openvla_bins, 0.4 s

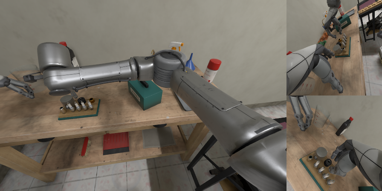R -322 -14 539, -1 74 68, -47 -60 65, 27, tips 15 29 135, 26 72 135, 7 72 136, -11 43 71. L -534 27 471, 0 74 68, -73 46 -50, 104, tips 9 10 133, 25 -112 135, 6 -113 135, -11 -113 131. Base. Head -8 42. Camera 641, 0 -74 -67

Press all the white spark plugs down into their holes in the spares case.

137 125 128 128 128 128 68 128 128 128 128 128 128 128 128 128 128 128 128 128 128 128 128 128 128 255 128 128 128 128 128 128 128 128 128 128 128 128 128 128 128 128 128
